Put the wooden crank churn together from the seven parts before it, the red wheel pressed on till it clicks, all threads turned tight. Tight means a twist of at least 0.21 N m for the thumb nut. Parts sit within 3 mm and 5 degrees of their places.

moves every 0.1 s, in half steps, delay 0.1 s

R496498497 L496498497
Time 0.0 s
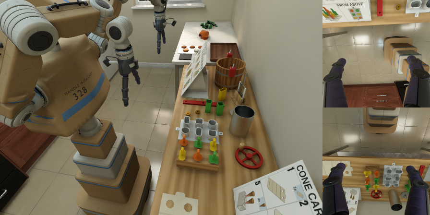C541 R464597388500600500520500598126t500426646i500574647e420524350 L492593494500600500480500402126t500575646i500426647e440525513

R496492497e508502503 L496492497
R496480497e516496500 L496478497e503484496
R496464499e520484501 L496462499e503466496
R496450499e520474503 L496448499e503456494
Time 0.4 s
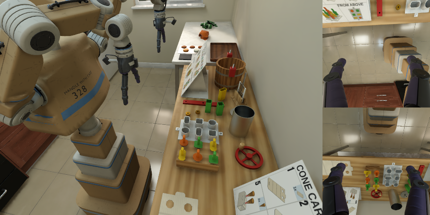C541 R464595388500600500520500598126t500426646i500574647e422524350 L492591494500600500480500402126t500575646i500426647e440524512

R496442499e513468510 L496440497e502450488
R496446497e507464509 L498444498e504452488
R496450497e503460507 L498450498e503456492
R496454497e501460504 L496454497e505458497
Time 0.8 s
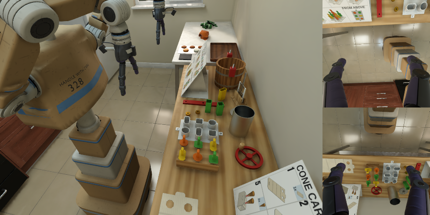C541 R464584388500600500520500598126t500426646i500574647e424517350 L492580494500600500480500402126t500575646i500426647e439513511

R498458498e504460503 L496456497e504458499
R496472497e509466497 L496470497e507466505
R496486497 L496486497
hold
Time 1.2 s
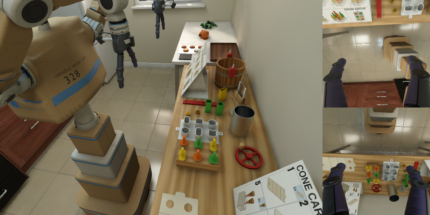C541 R464577388500600500520500598126t500426646i500574647e425508350 L492573494500600500480500402126t500575646i500426647e440505512

hold
hold
hold
R491498478e494494483 L498516498501498496500t500495500i500505500
R488498458e488488462 L503538496499496492500
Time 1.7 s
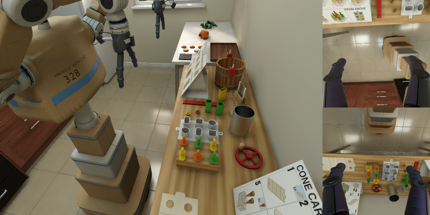C541 R464577388500600500520500598126t500426646i500574647e425508350 L492573494500600500480500402126t500575646i500426647e440504512

R484498433e474480442 L505566493500494486500t500495500i500505500
R481498414e462474432 L508584489498492484500t500496500i500504500
R475498397e449472425 L510602487497492479500t500496500i500504500
R474496391e451482424 L510608487495490477500t500498501i500505501e524572554
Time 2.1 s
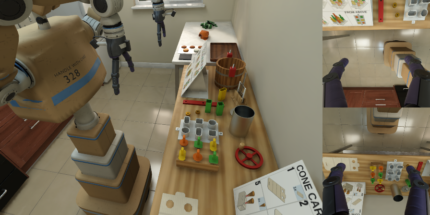C541 R462577376500600500520500598126t500426646i500574647e419504338 L494586493508600500484501401120t500568646i500432647e441511521

R474498389e457494425 L508602489495490477500t500486503i500524503e528576545
R476498391 L507586491497492481500t500496501i500508502e527570534
R475498387 L505564493498494486500t500486502i500522502e521554521
R476496391 L503542494498496490500t500507497i500487497e514538512
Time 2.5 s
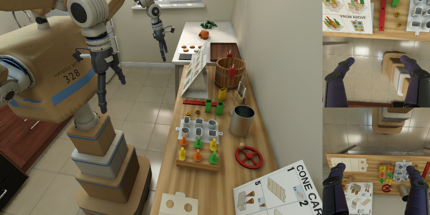C541 R457577354500600501520499598126t500426646i500574647e409502322 L496607491522598499491501400094t500558648i500448649e446525531

R475498397 L501520496t500507498i500487497e507522507
R479498412
R484498433
R489496456
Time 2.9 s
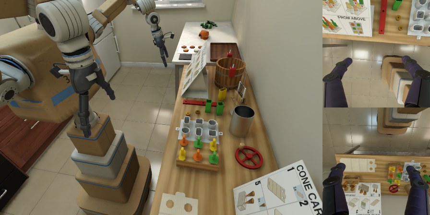C541 R453577333500600501520499598126t500426646i500574647e401503310 L497613491526597498493500400110t500564646i500438647e448531533

R493496477
hold
hold
hold
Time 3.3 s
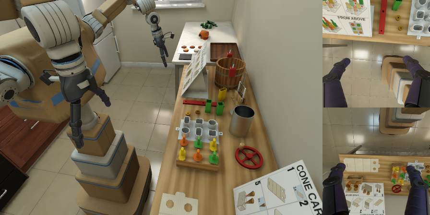C541 R451576327500600500520500598126t500426646i500574647e398504308 L497613490526597498493500400114t500565646i500435647e448530533

hold
hold
R494498499 L494494499
hold
R496496499
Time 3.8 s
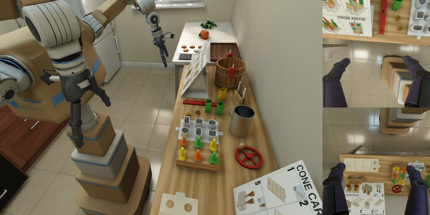C541 R451577327500600500520500598126t500426646i500574647e398504308 L497613491526597498493500400114t500565646i500435647e448530533

hold
hold
hold
B503501496
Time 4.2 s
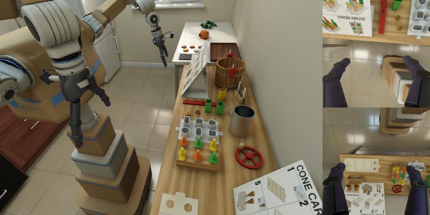C541 R451576327500600500520500598126t500426646i500574647e398503308 L497612491526597498493500400114t500565646i500435647e448530533

B510502489
B518504480
B525505472
B531507465
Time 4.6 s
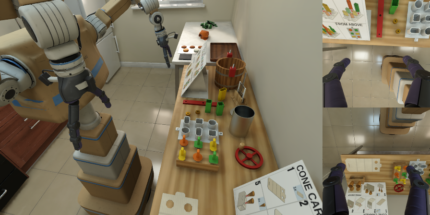C541 R452576324500600500524500597126t500426646i500574647e399504308 L505612486526597497489500401114t500565646i500435647e455530530

B537508458
B541508453
B543508450
B545509449
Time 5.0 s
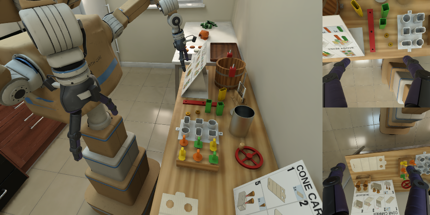C541 R457576316500600500535500594126t500426646i500574647e401504307 L528613470525597494477500403114t500565646i500435647e482530521

B545509449
B542508452
B540508455
B534507462
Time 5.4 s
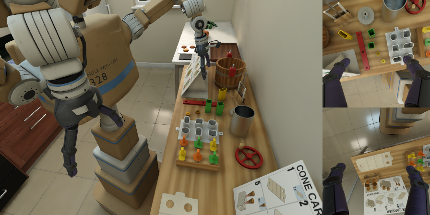C541 R460576306500600500548500588126t500426646i500574647e403503304 L553613448524597491463500407114t500565646i500435647e515530505

B528506469
B521504475
B514503484
hold
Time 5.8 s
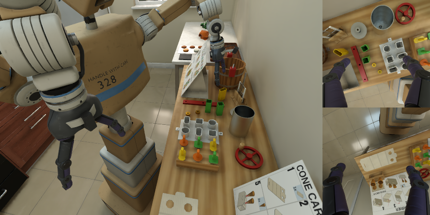C541 R461576300500600500556500583126t500426646i500574647e404503303 L566613433523597489455500411114t500565646i500435647e535530493

hold
hold
hold
hold
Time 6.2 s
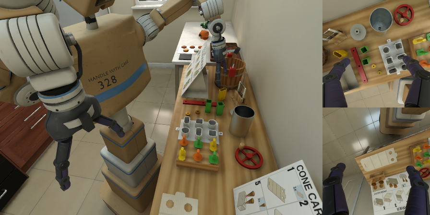C541 R461576300500600500556500583126t500426646i500574647e405503302 L566612433523597488455500411114t500565646i500435647e537530491

hold
hold
hold
hold
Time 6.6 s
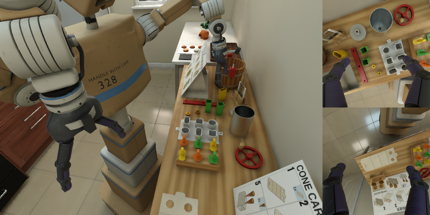C541 R461576299500600500556500583126t500426646i500574647e405503302 L567613433523597488455500411114t500565646i500435647e537530490

L512510491
L528524479e521518468
L549542465e531530449
L562552458e534542440
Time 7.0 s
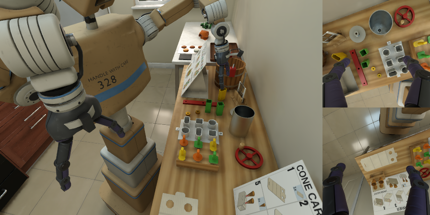C541 R461576299500600500556500583126t500426646i500574647e405503302 L570616430523597489455500411114t500565646i500435647e539532488

L572562449500498498500e535550427
L574566449
L572564449
L563554455
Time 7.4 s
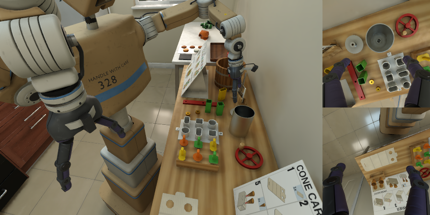C541 R461576299500600500556500583126t500426646i500574647e405503302 L586630419523597489456501410114t500565646i500435647e546541474

L548540468
L532524478
L516510490
L503502497
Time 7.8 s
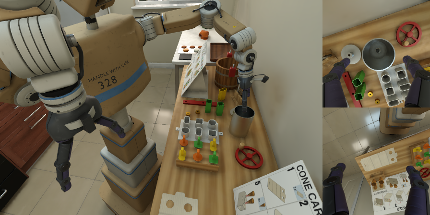C541 R461576299500600500556500583126t500426646i500574647e405503302 L595638413523597489455500410114t500565646i500435647e548548461

hold
hold
L495510497
L490528494498498500500
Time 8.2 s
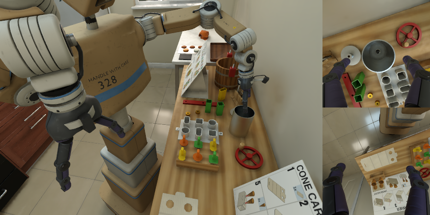C541 R461576299500600500556500583126t500426646i500574647e405503302 L595638413524597489456500410114t500565646i500435647e548548461

L490544494
L493550498
L496548501
L496542501t500494500i500505500
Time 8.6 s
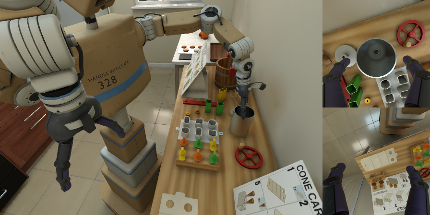C541 R461576299500600500556500583126t500426646i500574647e405503302 L594648412523597488456500410114t500565646i500435647e548553459

L498530500
L496524501t500489500i500510500
L498512500t500491500i500512500
Lt500493500i500505500
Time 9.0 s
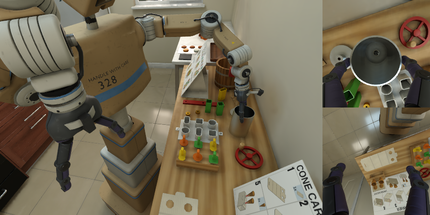C541 R461576299500600500556500583126t500426646i500574647e405503302 L594655411523597488456500410098t500557646i500442647e549558458

Lt500502500
Lt500497501i500514501
Lt500487502i500529500
Lt500479501i500538497
Li500534497
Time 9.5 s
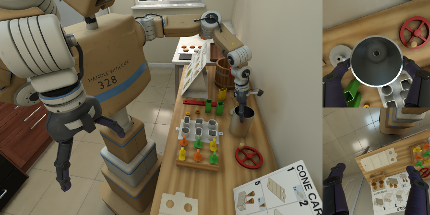C541 R461576299500600500556500583126t500426646i500574647e405503302 L594655412523597488456500410094t500557647i500446647e549559458

Lt500474498i500537495
L496494501
L496476501
L499454502t500476499i500538495
L498424500
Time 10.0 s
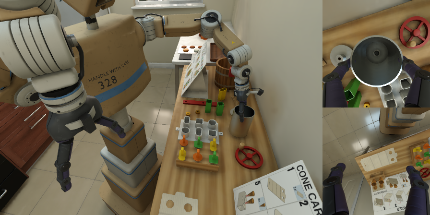C541 R461576299500600500556500583126t500426646i500574647e405504302 L594653412523597488456500410092t500555646i500447647e549558458

L496400501
L496382499
L496376501
L498374500500498502500
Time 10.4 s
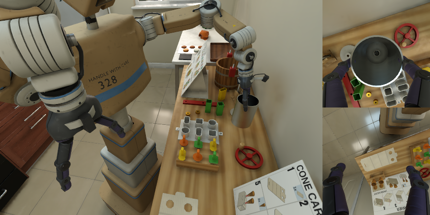C541 R461576299500600500556500583126t500426646i500574647e405503302 L594633412524596488456499410092t500556646i500447647e548547462

L498372500500496502500
L496374499500494500500
L496374499
L496384501502496500500
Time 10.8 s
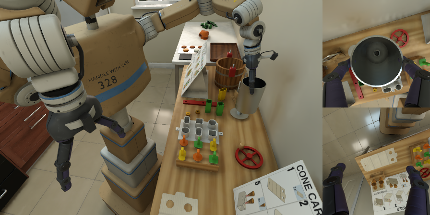C541 R461576299500600500556500583126t500426646i500574647e405503302 L594608412524596488459499409092t500556646i500447647e544534462

L496400501502496500500
L496426499500496500500
L496448499
L496472501
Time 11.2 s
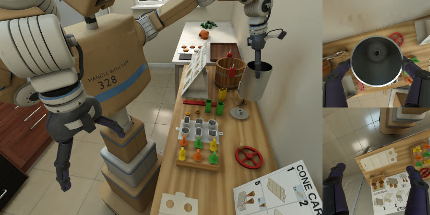C541 R461576299500600500556500583126t500426646i500574647e405503302 L594590412524596489461499408092t500556646i500447647e539525458

L497488503
hold
hold
hold
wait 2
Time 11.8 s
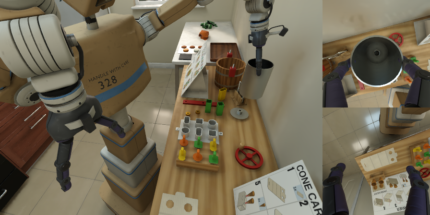C541 R461576299500600500556500583126t500426646i500574647e405503302 L594589412524597489461499408092t500556646i500447647e539523457

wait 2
B500503502
B500512506
L497498505 B499525513
B499539520
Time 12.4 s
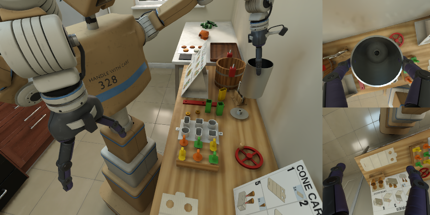C541 R462577300500600500555500583126t500426646i500574647e407503304 L595588414524596490462500408092t500556646i500447647e539523459

B498550526
B498558529
B497562532
B497565534
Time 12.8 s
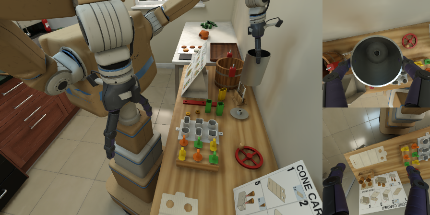C541 R480576320500600500550500587126t500426646i500574647e424503319 L605589442524597491468499405092t500556646i500447647e546524483

B497563533
B498557529
B498549525
B498538520
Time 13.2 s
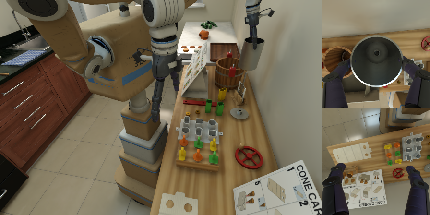C541 R501576347500600500541500591126t500426646i500574647e445503340 L614589480525597493477499403092t500556646i500447647e551523515

B499525513
B500512507
hold
hold
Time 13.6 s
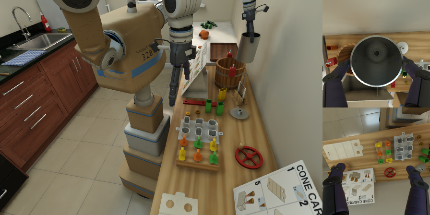C541 R510576360500600500538500593126t500426646i500574647e454504350 L617589498526596494481499402092t500555646i500447647e553523529

hold
L498498508500498500500
hold
hold
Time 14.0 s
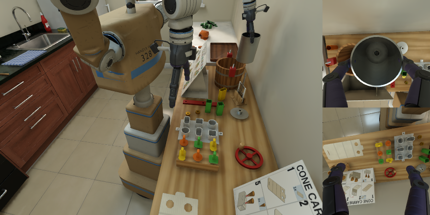C541 R510576359500600500537500593126t500426646i500574647e454503351 L617589497526597495481500402092t500556646i500447647e553524529

hold
L494494498
hold
hold
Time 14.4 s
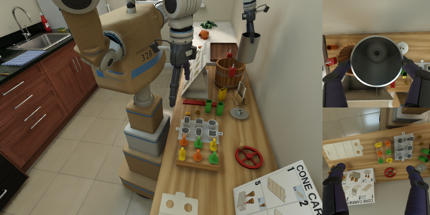C541 R510576359500600500538500593126t500426646i500574647e454503351 L617589497526597495482500402092t500556646i500447647e553524529

L487496514
L475498533e489492540
L460502553e482490567
L450504568500502500500e475492579
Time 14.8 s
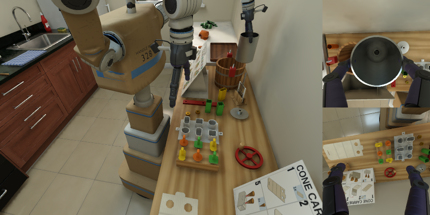C541 R510576359500600500538500593126t500426646i500574647e454503350 L615589500526596495482500402092t500556646i500447647e552523534

L443510578e467498589
L441518582e467510591
L450530568e477524575
L462540551e486530555
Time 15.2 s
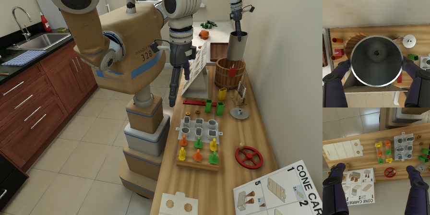C541 R510576359500600500538500593126t500426646i500574647e454503350 L605592515526596494481500402092t500556646i500447647e545523553

L477538529e495524528
L488528510
L494514500
hold
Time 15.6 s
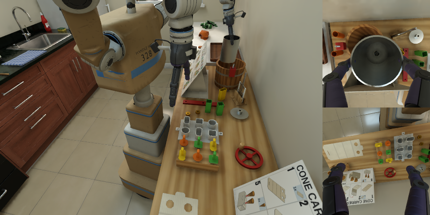C541 R510576359500600500538500593126t500426646i500574647e454504351 L600601522526596495481500402092t500555646i500447647e543528562

hold
hold
hold
hold
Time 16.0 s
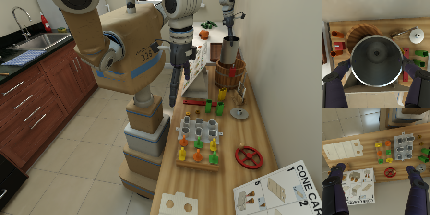C541 R510576359500600500538500593126t500426646i500574647e454504351 L600602522526597495481500402092t500556646i500447647e543529562

L498492498
hold
hold
hold
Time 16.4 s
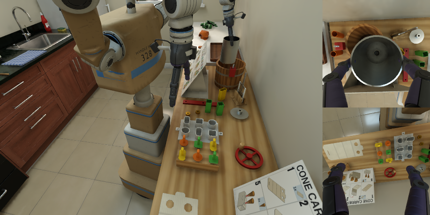C541 R510576359500600500538500593126t500426646i500574647e454504351 L600601522526597495481500402092t500556646i500447647e543528562

L508494514
L523496529
L538504545
L544516550
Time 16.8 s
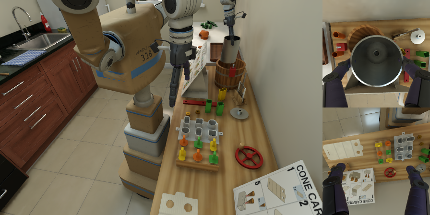C541 R510576359500600500538500593126t500426646i500574647e454504351 L602602525525597495481499402092t500556646i500447647e543529562

L538538545
L523558527
L510578514e520552505
L500584504e520562507
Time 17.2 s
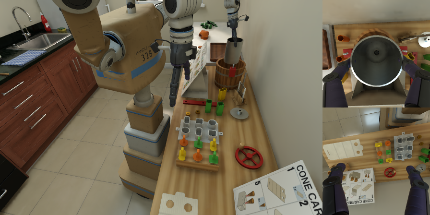C541 R510576359500600500538500593126t500426646i500574647e454504351 L611610534525597494481499402092t500556646i500447647e546534563

L496586500e516562507
L496584498e514554501
L494586500
L494582500
